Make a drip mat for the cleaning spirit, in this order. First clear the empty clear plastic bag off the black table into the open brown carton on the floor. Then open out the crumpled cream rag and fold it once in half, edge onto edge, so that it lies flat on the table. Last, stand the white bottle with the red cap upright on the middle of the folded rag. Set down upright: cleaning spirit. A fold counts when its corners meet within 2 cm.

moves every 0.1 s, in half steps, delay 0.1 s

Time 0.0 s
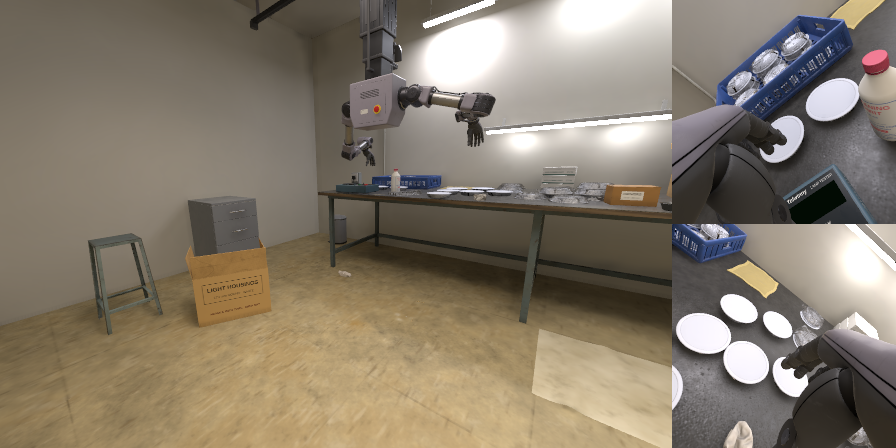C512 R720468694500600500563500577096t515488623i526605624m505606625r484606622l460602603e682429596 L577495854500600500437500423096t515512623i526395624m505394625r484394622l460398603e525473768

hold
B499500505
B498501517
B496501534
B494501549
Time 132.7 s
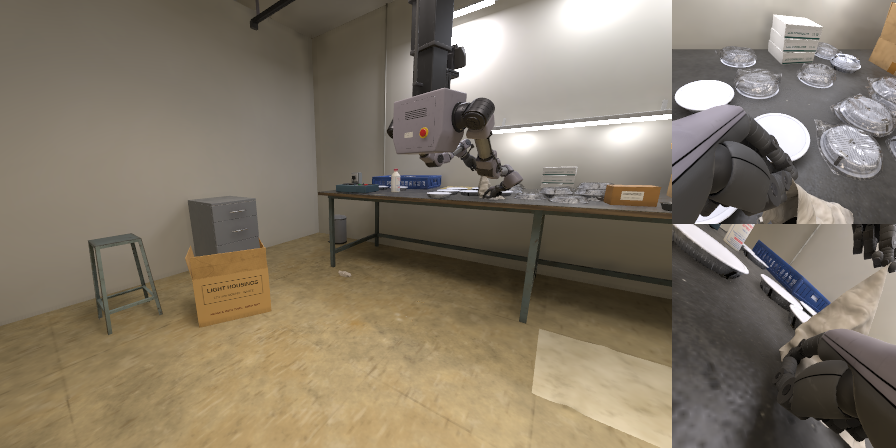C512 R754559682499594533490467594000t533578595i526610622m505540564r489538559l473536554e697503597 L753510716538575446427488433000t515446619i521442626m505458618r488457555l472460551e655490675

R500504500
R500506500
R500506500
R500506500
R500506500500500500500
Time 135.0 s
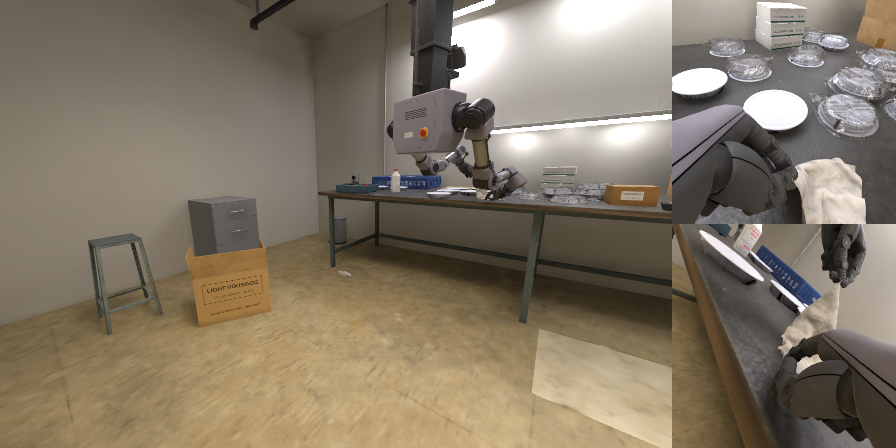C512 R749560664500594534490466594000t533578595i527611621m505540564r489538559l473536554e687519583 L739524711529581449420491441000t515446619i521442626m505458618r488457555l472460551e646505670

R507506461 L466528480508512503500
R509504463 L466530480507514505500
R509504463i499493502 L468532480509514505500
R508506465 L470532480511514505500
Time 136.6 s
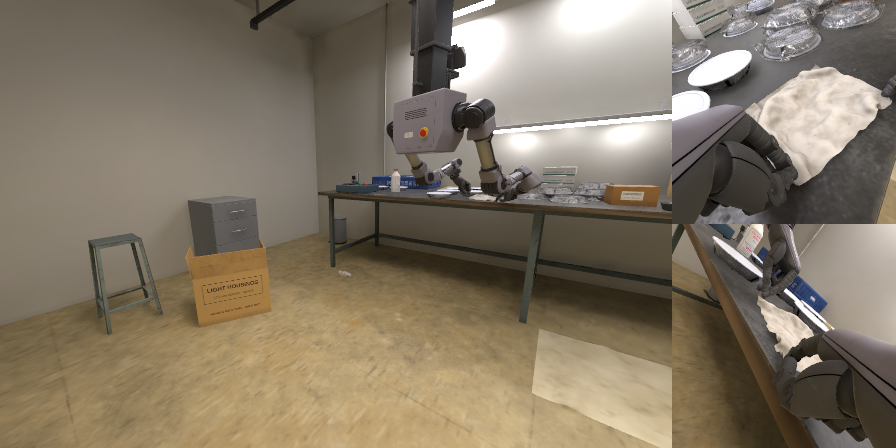C512 R755560647499594534490466593000t533578595i526611621m505540564r489538559l473536554e690522570 L721551700502595468404493473000t515445619i521442626m505459618r488457555l472460551e636517659

hold
R499496494498502500500i499493503
R499488494496504501500
R504478499496508503500
R513468508495514507500 L500500500
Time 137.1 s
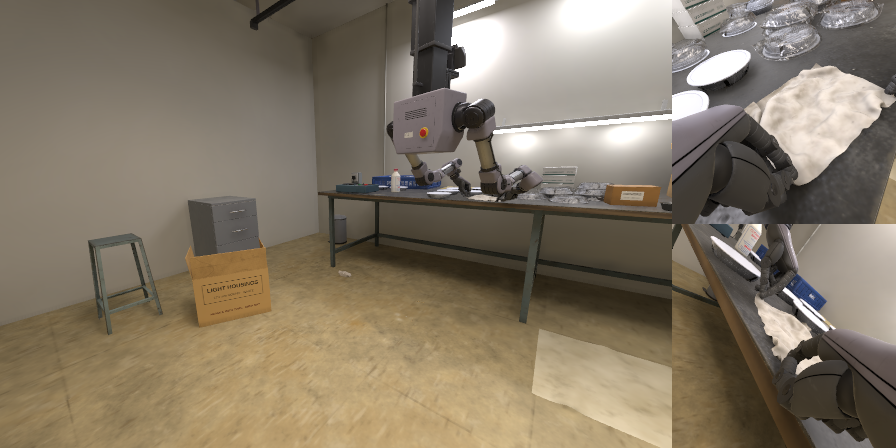C512 R755558646499595533493467594000t533578595i526604624m505540564r489538559l473536554e689523570 L720551700502595468404493473000t515445619i521442626m505459618r488457555l472460551e636517659

R526466519495520511500i500504498
R536468531492526513500i501506498
R545478540492530515500
R551490547492532515500
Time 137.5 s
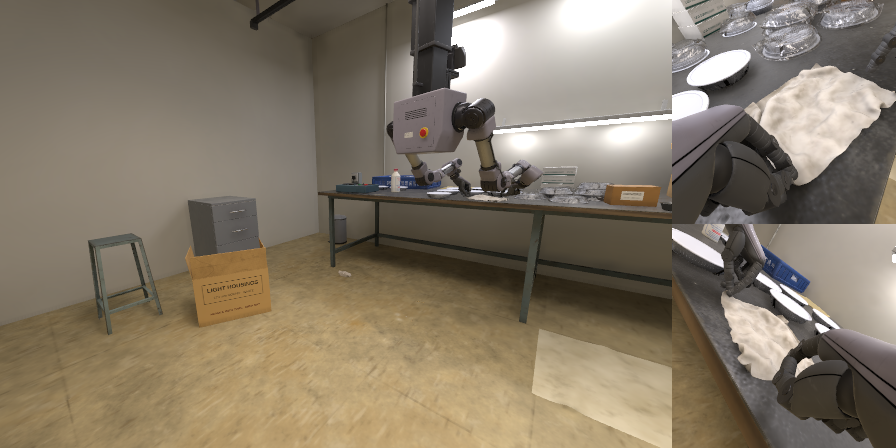C512 R761552650496596529510472595000t533578595i526609622m505540564r489538559l473536554e692520574 L721551700502595468404493473000t515445619i521442626m505459618r488457555l472460551e636517658

R552500549492532515500i500501499
R552508549492532513500
R543516546493526511500
R533520538495520509500
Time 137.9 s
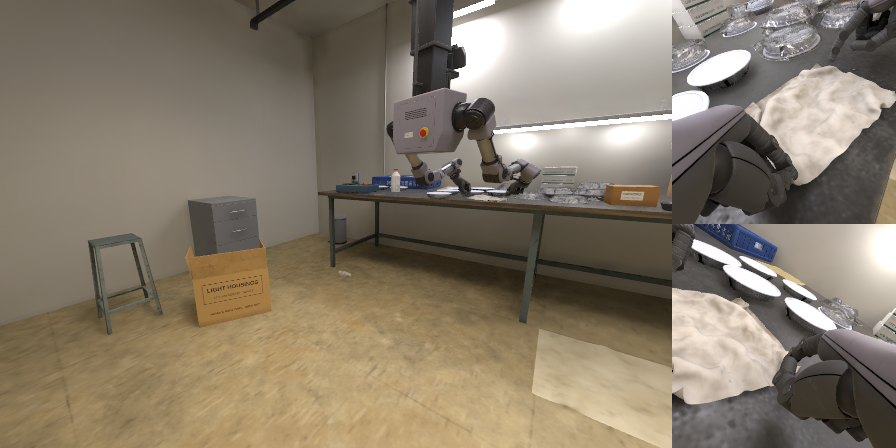C512 R773553662490596524537481591000t533578595i526610621m505540564r489538559l473536554e701508588 L721551700502595468404493473000t515445619i521442626m505459618r488457555l472460551e636518658

R521522529498512504500
R510522517498506500500
R503518510
R501512506
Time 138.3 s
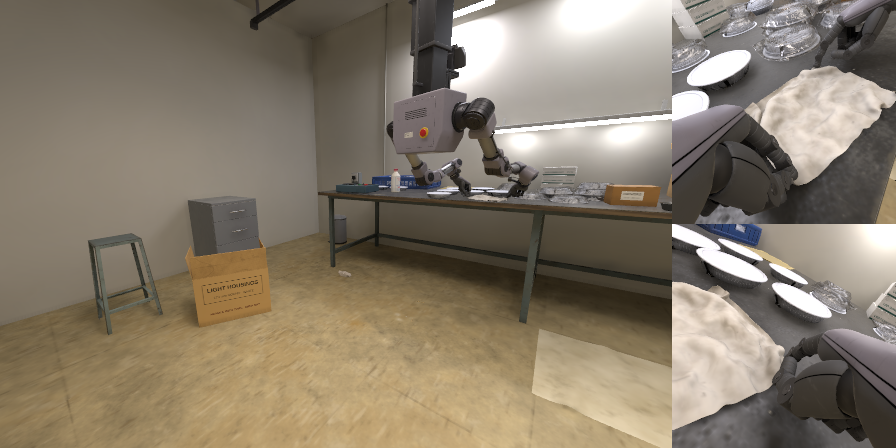C512 R775557666489597523542483589000t533578595i526610621m505540564r489538559l473536554e704501592 L720551700502595468404493473000t515445619i521442626m505459618r488457555l472460551e636517658

R502506502
hold
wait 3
Ri500499501
R500502500
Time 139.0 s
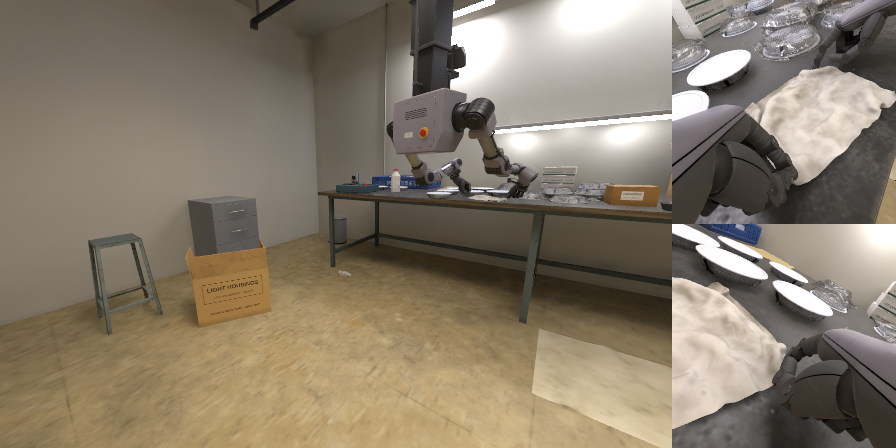C512 R776558667490597524542483589000t533578595i526611621m505540564r489538559l473536554e705501592 L721551700502595468404493473000t515445619i521441626m505459618r488457555l472460551e636517659

R500504500
R500506500
R502506498
R506506497
R509504495i500499500
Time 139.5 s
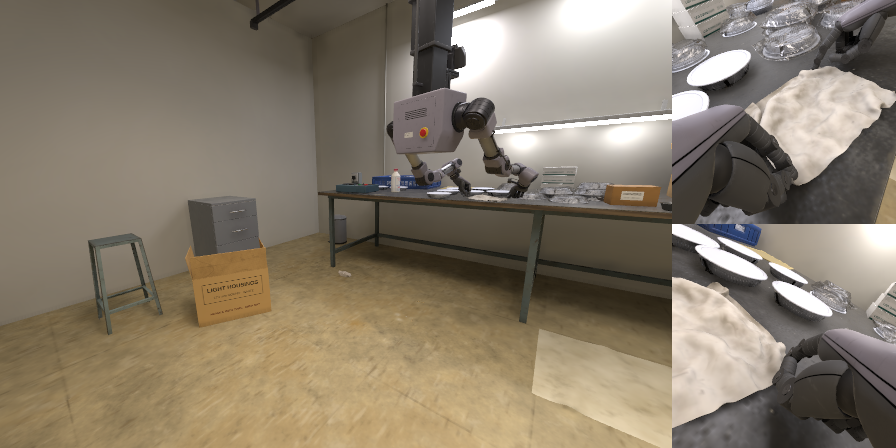C512 R776558667490596524542482589000t533578595i527612621m505540564r489538559l473536554e705500592 L720551700502595468404493473000t515445619i521442626m505459618r488457555l472460551e636517658

R511504495
R513504494i500497501
R513504494
R509504495i500496501
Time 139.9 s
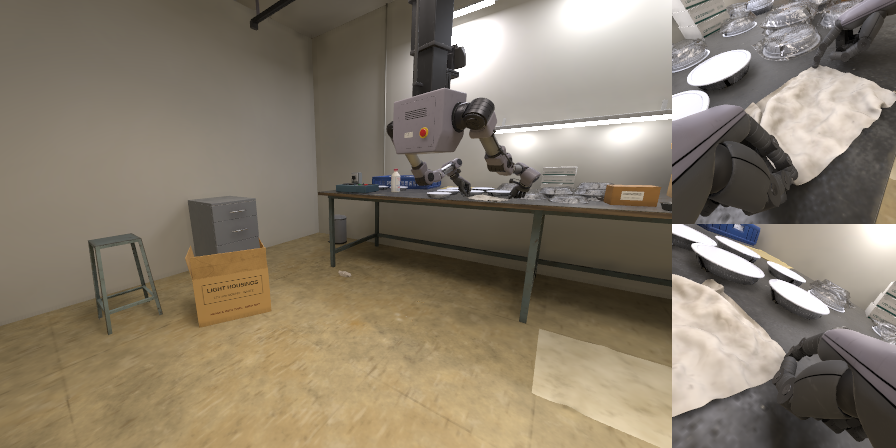C512 R779559666490596524542482589000t533578595i527612620m505540564r489538559l473536554e707497592 L721551700502595468404493473000t515445619i521442626m505459618r488457555l472460551e636517659

hold
R500504498i500496502
Ri500496502
Ri500495502
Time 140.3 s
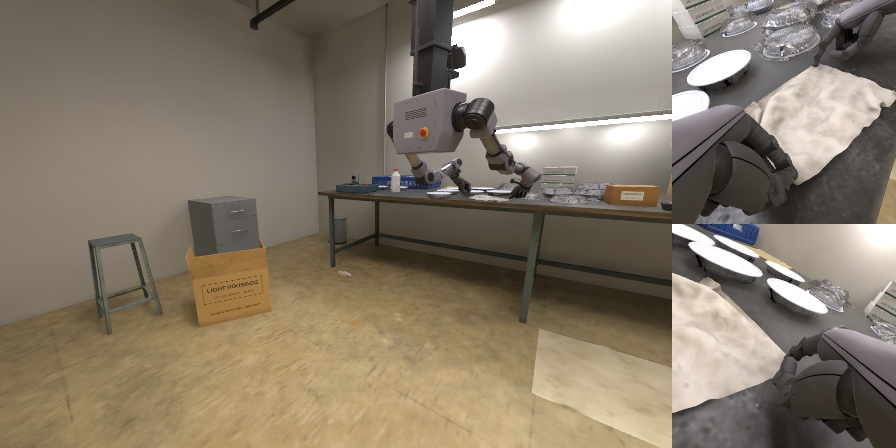C512 R780558666490596524542482589000t533578595i527611621m505540564r489538559l473536554e709496593 L721551700502595468404493473000t515445619i521442626m505459618r488457555l472460551e636517658

R498504498 Lt504483489i498522490m500502499r500500501
R499500496 Lt502497498i499513494m500494503r500501505l500501503
R499496496 Lt500512505i500504498m500487507r500503507l500501504
R499490496 Lt500522506i500497499m500482507r500501506l501503506
R499484496 Lt500522507i500501499m500485508r500501506l500502506
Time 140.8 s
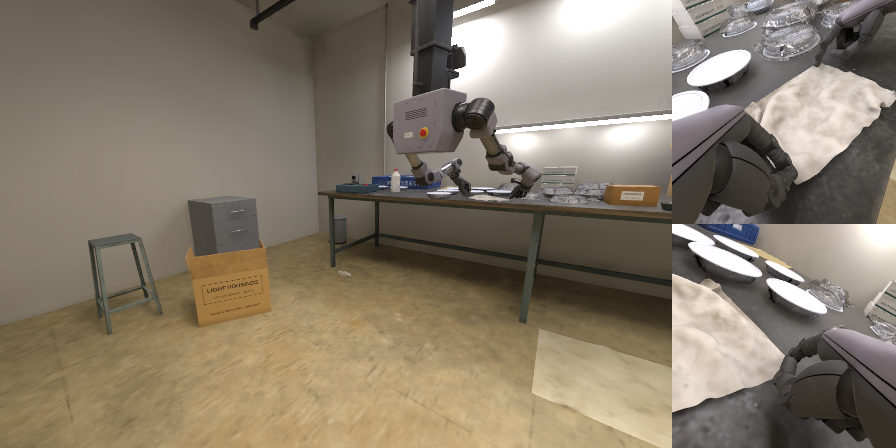C512 R780558665490597524542483589000t533578595i526608622m505540564r489538559l473536554e708497592 L721551700502595468404493473000t516446619i521441626m505457618r489459561l473461554e636517658

R500478496i500501500 Lt498525505i500499499m500484506
R497476494500498500500i500503499 Lt499508501i500499500m500496501
R491478489500494500500 Lt500503499i500496500m500495500
R482482484500492498500 L500498500t500498499i500498500m500498500
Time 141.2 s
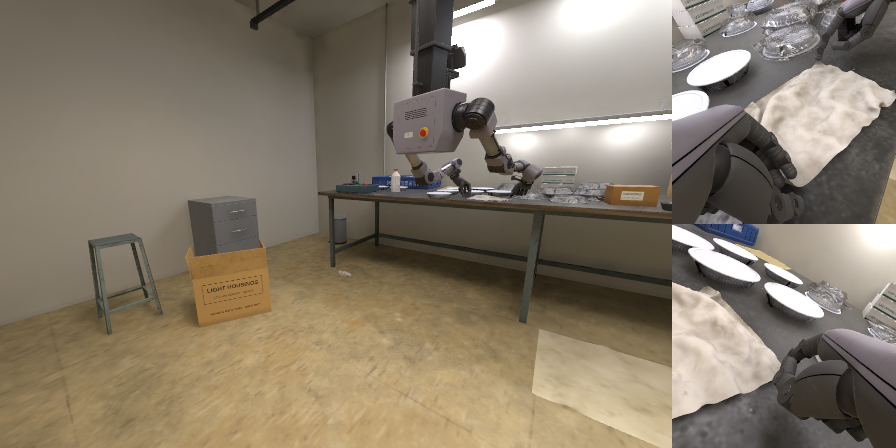C512 R779553664490597523541483589000t533578595i526609622m505540564r489538559l473536554e706500590 L721551700502595468404493473016t515471625i522439625m505440625r489460566l473463559e636517659

R474482479500488496500 L500496500t500502500i500495500m500495500
R463486471500484496500 L502490500502500498500t500502500i500497500m500497500
R456490464500482496500 L504482502504498497500t500505500i501494500m500494500
R447498457500480496500 L507472505507496493500t500503500i500497500m500497500
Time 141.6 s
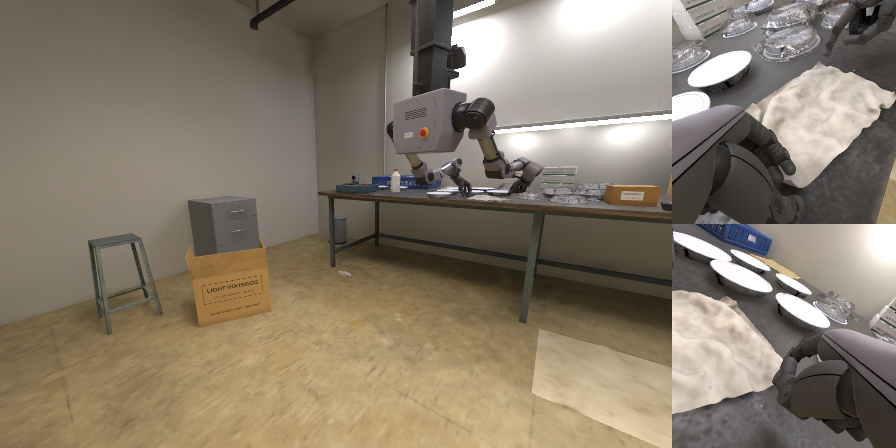C512 R774550660491597523534481592000t533578595i526610621m505540564r489538559l473536554e702507587 L721550700502595468404493473021t515471624i522435625m505435625r489460566l473463560e637517658

R437506454501476494500 L513460508509496491500t500505500i500495500m500495500
R435510454501476494500 L515454508511494489500t500507500i501494500m500493500
R439512456500478496500 L517452510511494489500t500507500i501494500
R452510466500484496500 L513462508509496491500m500496500
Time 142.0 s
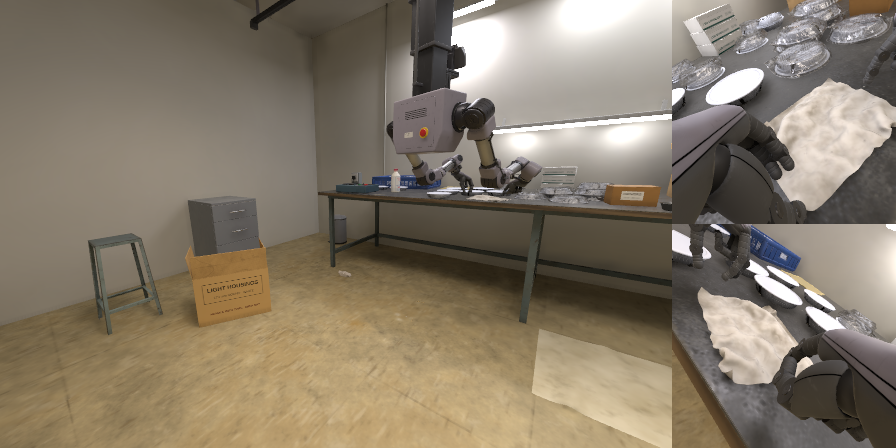C512 R760551649492597522516480597000t533578595i526610621m505540564r489538559l473536554e691519576 L724541702510596476405502469036t515478624i523428625m505427625r489460566l473463560e638517656

R465508475500488498500 L511470507507496493500i500498500
R480504485500492500500 L505484505505498495500
hold
L500500500500500500500
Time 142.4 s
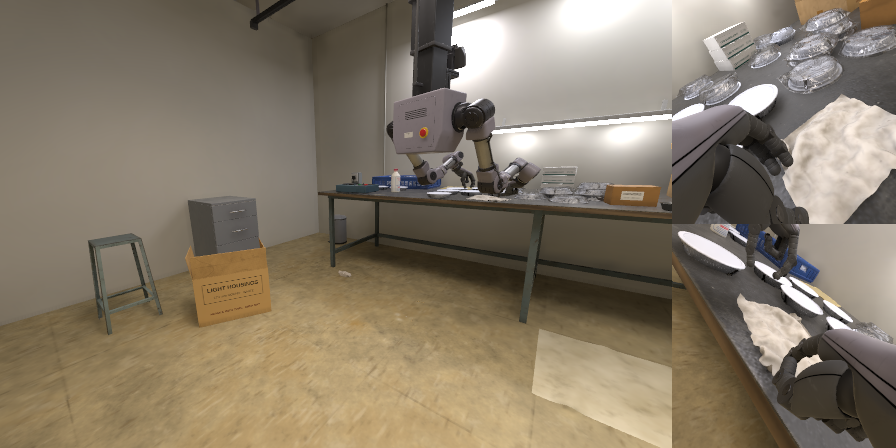C512 R753552644492597521508479598000t533578595i526610621m505540564r489538559l473536554e688522573 L726535704516597481406509468042t515481624i523425625m505425625r489460566l473463560e639516655

hold
hold
Lt504498501i500496500m500499500
Lt529484498i502480499m500487503r500501507l500500501
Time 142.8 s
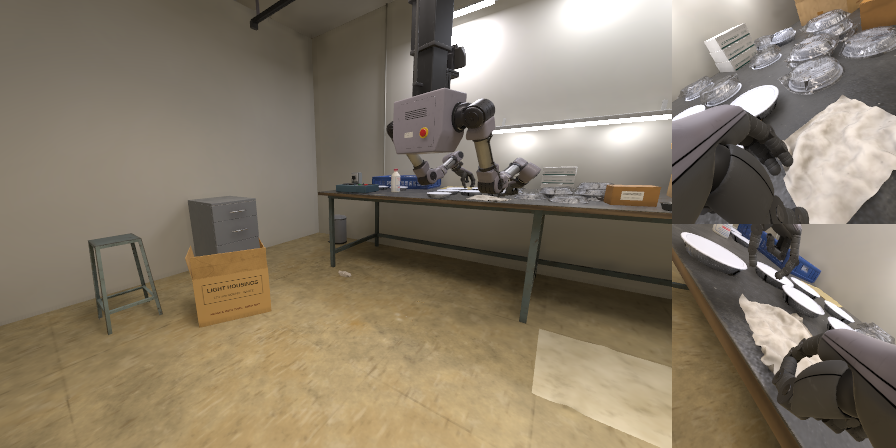C512 R753552644491597521508479598000t533578595i526610621m505540564r489538559l473536554e688522573 L726535704515597480406508468042t516481625i523424625m505425625r489460566l473463560e639516655

Lt549462486i504458492m500462501r500492533l500499514
Lt546444468i506446479m500442489r497450553l496475541
Lt517437457i505456474m500447481r492406529l486432535
Lt489450464i502479484m500464478r492408493l484423510
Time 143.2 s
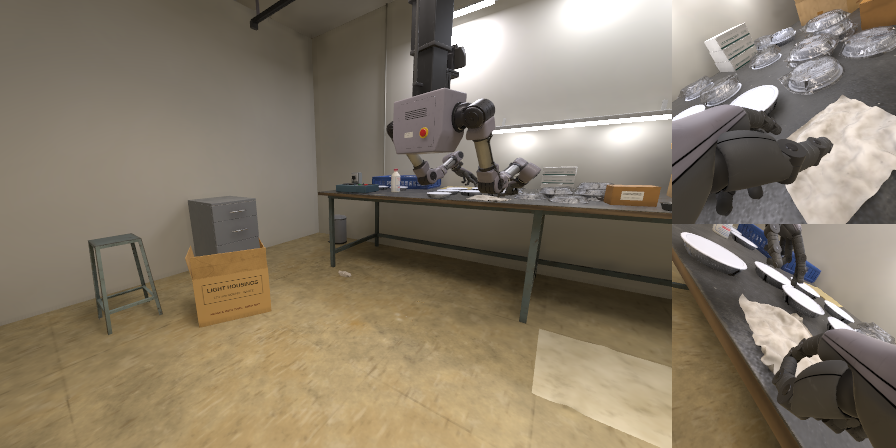C512 R753552644491597521508479598000t533578595i526610621m505540564r489538559l473536554e688522573 L726535704515597480406508468043t574424594i529366607m505365618r485409622l468435603e639516655

Lt483473481i501493493r495447476l488445484
Lt488492496i500501500m500495495
Lt497503506i499508507m500519513r501506505l499495496
Lt495511513i498514512m500575518r505554523l504517511
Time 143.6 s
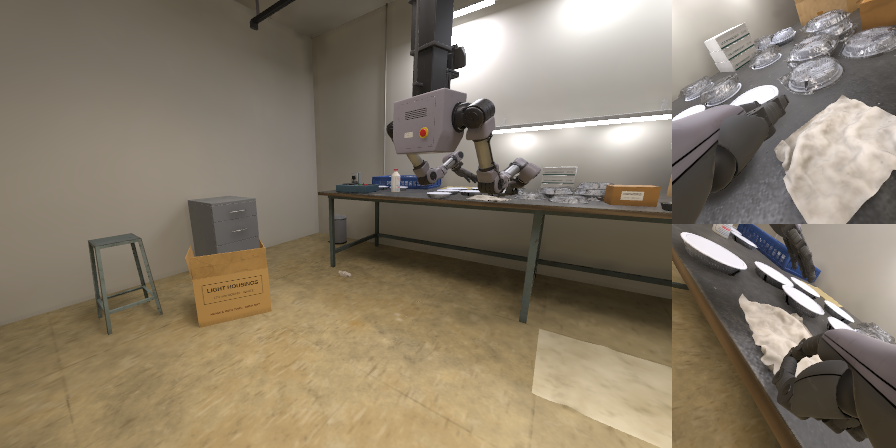C512 R753552644491597521508479598000t533578595i526610621m505540564r489538559l473536554e688522573 L726535704515597480406508468027t557398576i530361601m505351606r480356599l456380588e639516656

Lt487517515i497524517m500604481r509597498l513562512
Lt478518512i498520513m500578444r507588454l516580478
Lt482513507m500532448r503546442l511557455
Lt491507502i499506503m500504477r500509466
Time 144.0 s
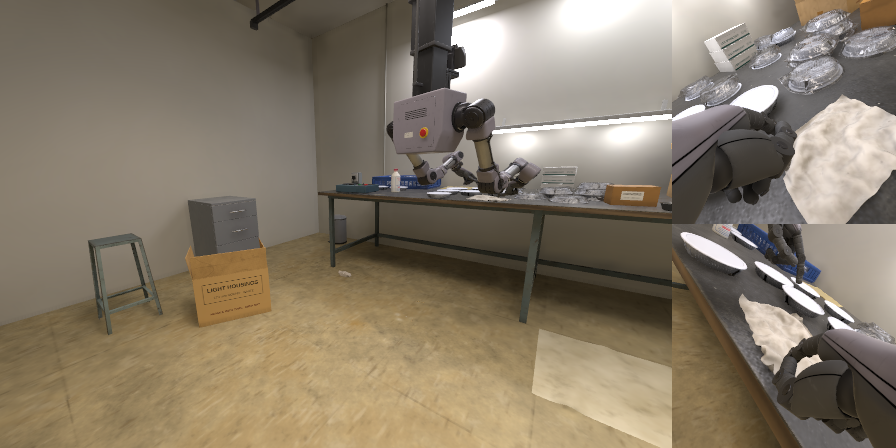C512 R753552644491597521508479598000t533578595i526610621m505540564r489538559l473536554e688522573 L726535704515597480406508468000t536418594i527387620m505460572r489463572l473463573e639516655

Lt497504502m500500493r500500490
Lt499502502m500499495r500499494l500500495
L502502500t499501500l500499496
L506506503500500498500
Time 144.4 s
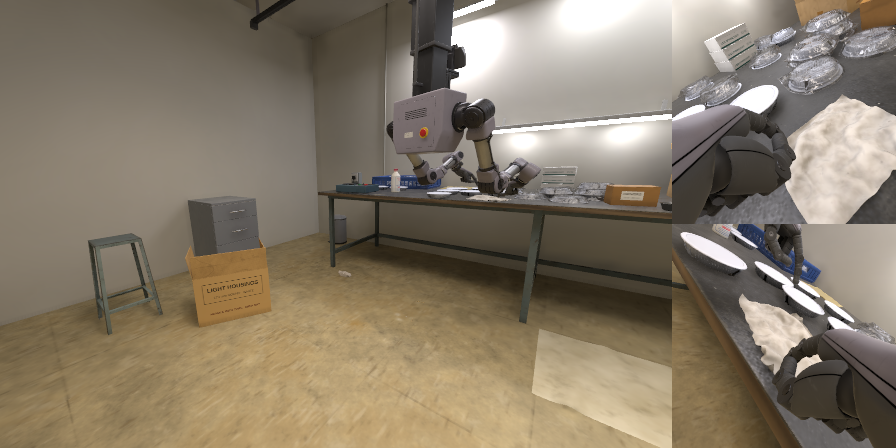C512 R753552644491597521508479598000t533578595i526610621m505540564r489538559l473536554e688522573 L726535704515597480406508468000t533422596i526390621m505460565r489463560l473465557e639516655

L509514509502498496500
L514522516504498497500
L518528518507498495500
L524532521507496493500
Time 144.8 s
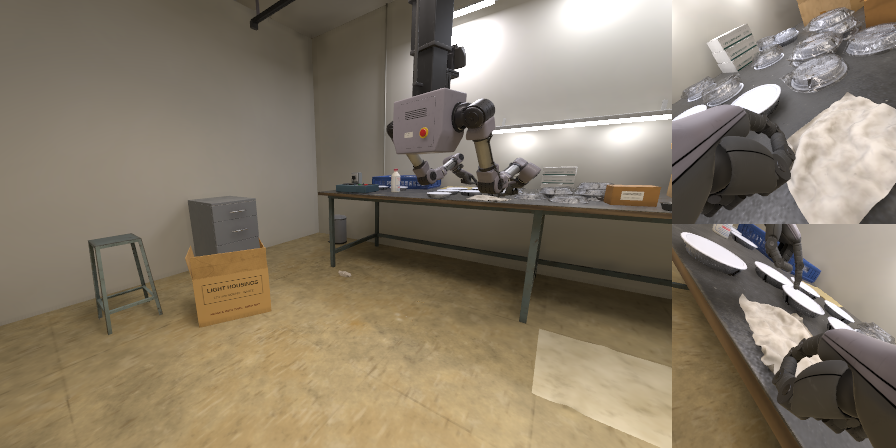C512 R753552644491597521508479598000t533578595i526610621m505540564r489538559l473536554e688522573 L729540707518597483406512467000t533422594i526390621m505460564r489463559l473464555e639516657

L524534521507496493500
L522530521507498495500
L516524516505498495500
L511514511504498497500
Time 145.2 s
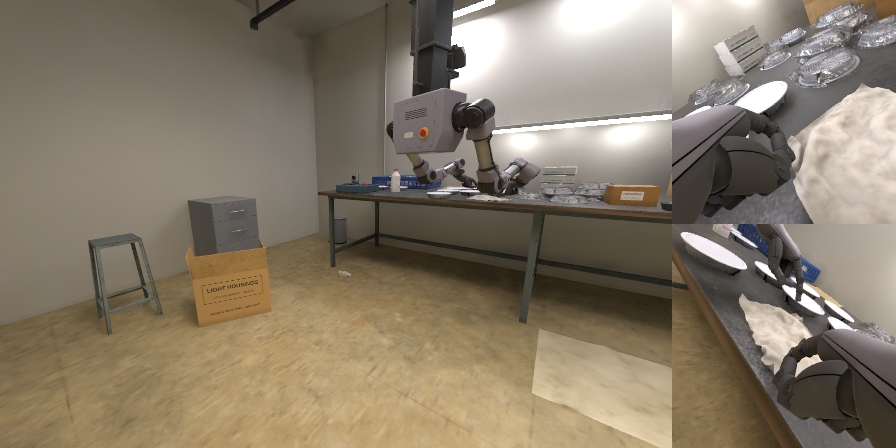C512 R753552644492597521508479598000t533578595i526610621m505540564r489538559l473536554e688522573 L734546711523597487408517465000t533422594i526390621m505460564r489463559l473464555e640515658

L505510505
hold
hold
L500500500
hold
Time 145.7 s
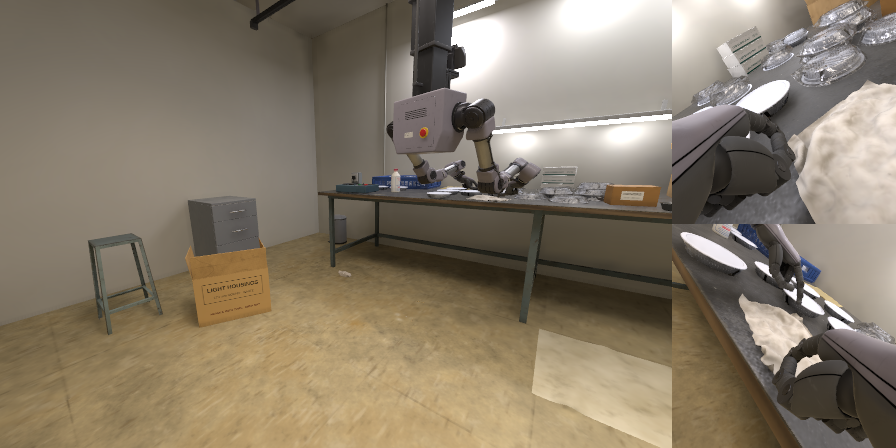C512 R753552644491597521508479598000t533578595i526610621m505540564r489538559l473536554e688522573 L735547712523597489408518465000t533422594i526390621m505460564r489463559l473464555e640515659

R498502502 L500504498
R495502507 L502512496
R492504513 L505522495
R492508515 L505528495
R492512513 L504528497
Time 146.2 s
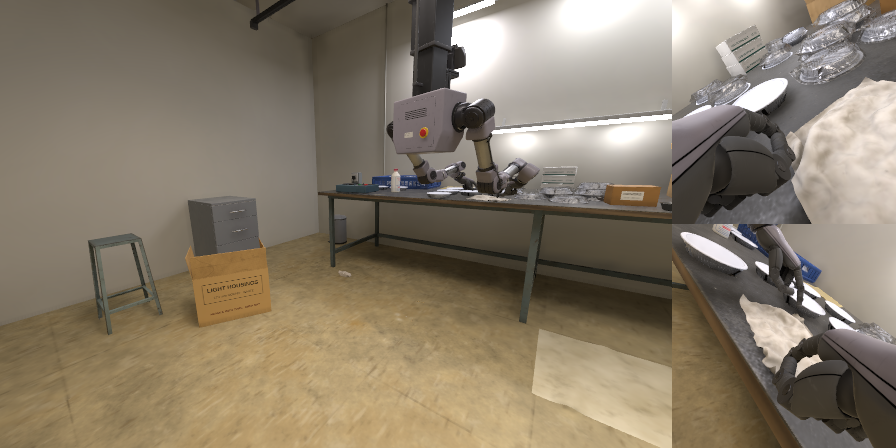C512 R752552646491597521508480598000t533578595i526610621m505540564r489538559l473536554e687522574 L735550711523597489408518465000t533422594i526390621m505460564r489463559l473464555e640515658

R495514507 L502526500
R498516502 L501520506
R500516498 L501516508
R500514498 L499514508
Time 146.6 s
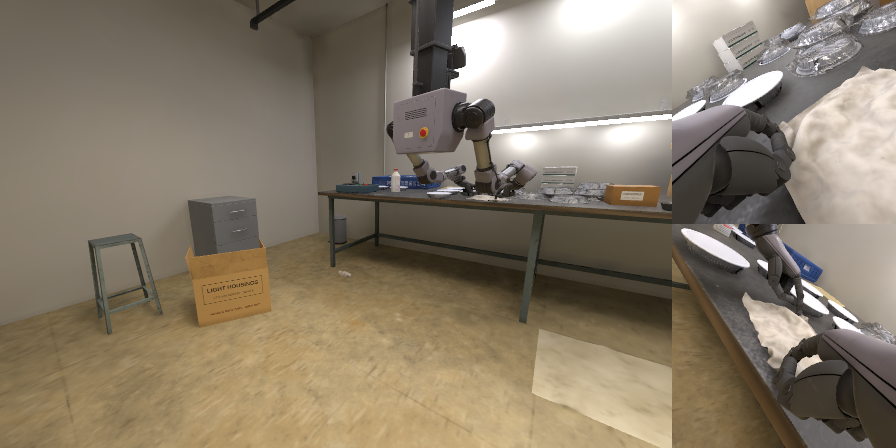C512 R751556647491597521508479598000t533578595i526610621m505540564r489538559l473536554e686522575 L736556711523597489408518465000t533422594i526390621m505460564r489463559l473464555e640515659

R500510498 L499510506
R500506498 L500506504
hold
hold
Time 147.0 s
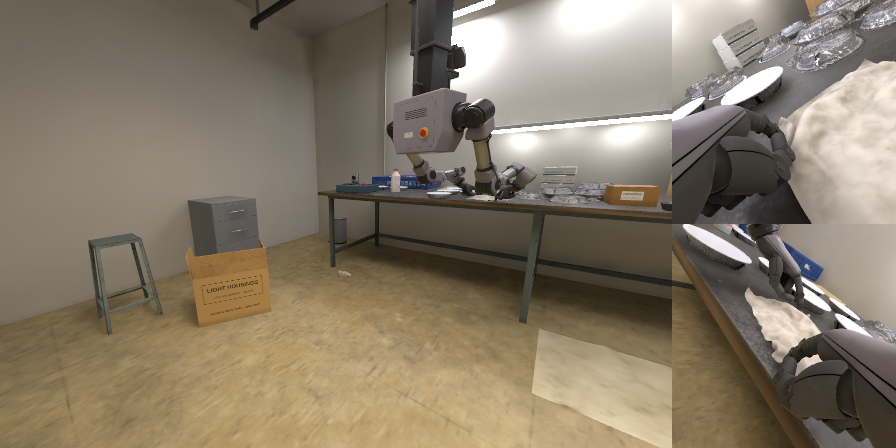C512 R751558647491597521508479598000t533578595i526610621m505540564r489538559l473536554e686523575 L736558713523597489408518465000t533422594i526390621m505460564r489463559l473464555e640515660

hold
R500502500 L500502500
L500504500
R500504500 L500504500
R500506500 L500504500
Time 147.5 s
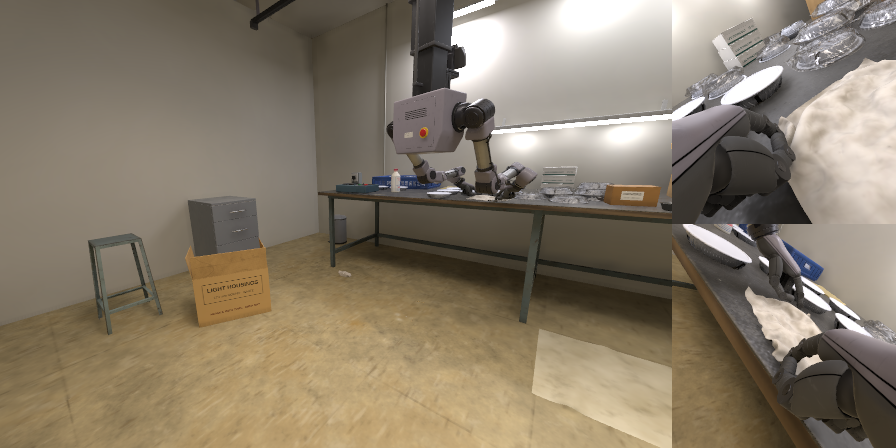C512 R751558647491597521508479598000t533578595i526610621m505540564r489538559l473536554e686523575 L736558713523597489408518465000t533422594i526390621m505460564r489463559l473464555e640515660

R500506500 L503504504
R502506498 L509504511
R504504497 L512504518500500500500
R506504497 L514504518i500501500
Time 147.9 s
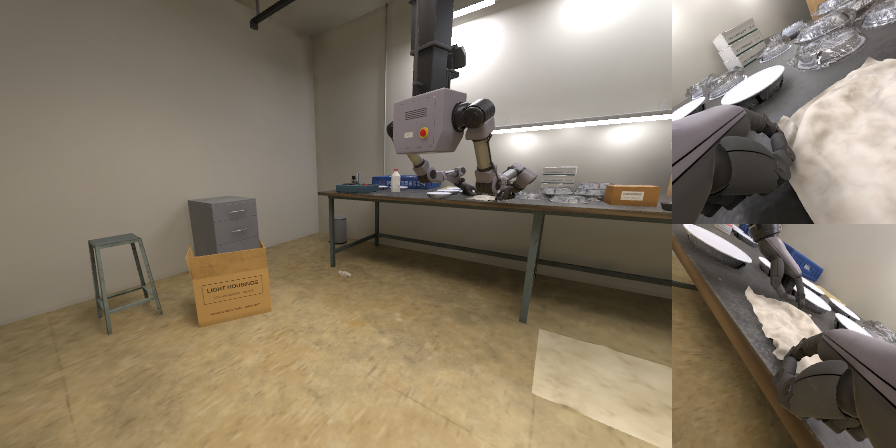C512 R752559647491597522508479597000t533578595i527612621m505540564r489538559l473536554e686523575 L737559714524597489408518465000t533422594i527389621m505460564r489463559l473464555e640514661

R507504495 L514502518
R507504495i500497501 L514502518i500502501
R510504497 L514502514i500502501
R514504498i499495502 L517504508
